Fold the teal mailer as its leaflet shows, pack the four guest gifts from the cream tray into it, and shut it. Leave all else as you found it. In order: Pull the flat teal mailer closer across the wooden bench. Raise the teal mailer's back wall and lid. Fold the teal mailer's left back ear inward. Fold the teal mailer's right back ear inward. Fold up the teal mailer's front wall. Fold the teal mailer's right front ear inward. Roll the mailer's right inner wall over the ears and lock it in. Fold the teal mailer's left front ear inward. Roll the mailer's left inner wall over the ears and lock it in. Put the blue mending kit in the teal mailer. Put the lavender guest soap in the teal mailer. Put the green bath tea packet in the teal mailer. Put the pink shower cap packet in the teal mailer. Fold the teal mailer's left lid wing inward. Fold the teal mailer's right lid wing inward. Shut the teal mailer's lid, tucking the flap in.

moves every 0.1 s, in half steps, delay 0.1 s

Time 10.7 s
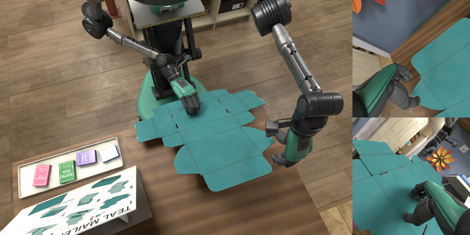C569 R517695339519582446559446440046t514516625i521577625m504577625r488578622l473580610e420663422 L576652288489594532471466589055t515488624i521418625m504418625r488417622l473415609e571613377

Rm499500500
Rt502502500
hold
Rt503502500m500500501
hold
L502504495
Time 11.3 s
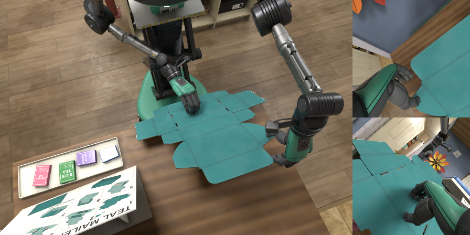C569 R517695340521578442559442443046t514517625i521577625m503577625r488578622l473580610e421662426 L576652288489594532471466589055t515488624i521418625m504418625r488417622l473415609e571613377

Rt504502500m500499501 L504504494
hold
Ri501500501
Ri500499500
Rt504502500
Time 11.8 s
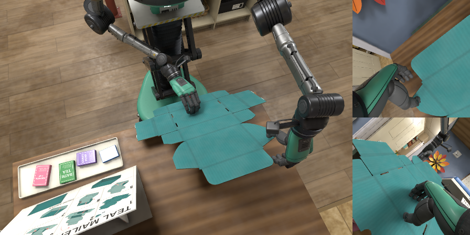C569 R517695340521578441559442443046t514516624i521577626m503577625r488578622l473580610e421662426 L576652288489594532471466589055t515488624i521418625m504418625r488417622l473415609e571612377

Rm501499500 L502498499
Rt505503500 L497482512
L493468528
R500512491i500501500 L488494536
L491534537
